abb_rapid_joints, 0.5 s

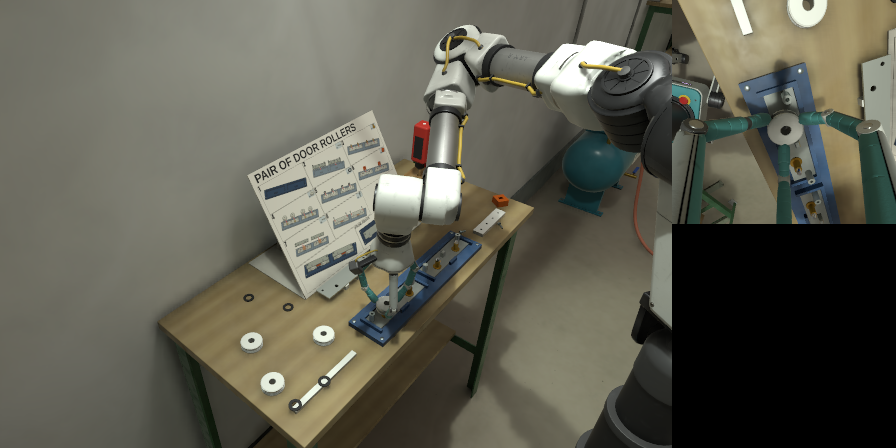R joints 48 83 -86 141 55 -80 167, 301 -377 52, -5 -15 -99, -23 -96 16, 38, tips 0 -24 199, 22 13 199, -22 13 199. Torso joints 483. Base. Camera 591 305 801, -21 -78 -60, -96 27 -1
MoveAbsJ [47.8,83.1,-85.7,140.5,54.6,-80.1,166.8], vmax, fine, tool0;
g_MoveTo 37.6;
Set_thumb [0.0,-24.4,199.0];
Set_index [22.2,13.1,199.0];
Set_middle [-21.9,12.9,199.3];
Set_torso [483.0];
Set_base [0.0,0.0,0.0];

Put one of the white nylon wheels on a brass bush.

MoveAbsJ [46.5,82.1,-86.5,139.0,52.9,-78.8,167.0], vmax, fine, tool0;
g_MoveTo 21.8;
Set_thumb [0.0,-16.5,197.3];
Set_index [8.5,6.0,195.1];
Set_middle [-7.7,4.9,195.2];
